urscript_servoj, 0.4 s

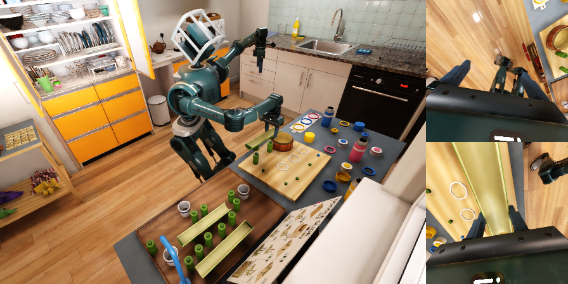R joints 89 19 -93 87 -91 86 3, 479 -42 163, 0 0 -100, -90 43 0, 49. L joints 145 80 -109 119 -63 116 -116, 302 359 388, 1 0 -100, 34 -94 1, 110. Torso joints 365. Base. Camera 596 -1062 896, -34 71 -62, 92 38 -6
servoj([1.5447, 0.3385, -1.6237, 1.5248, -1.5890, 1.5058, 0.0609]) # right
rq_move(141) # right
servoj([2.5364, 1.3940, -1.9005, 2.0764, -1.1010, 2.0187, -2.0292]) # left
rq_move(0) # left
set_torso([0.365])
set_base([0.000, 0.000, 0.0000])

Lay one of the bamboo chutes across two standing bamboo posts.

servoj([1.5289, 0.3241, -1.6315, 1.5040, -1.6014, 1.4921, 0.0294]) # right
rq_move(155) # right
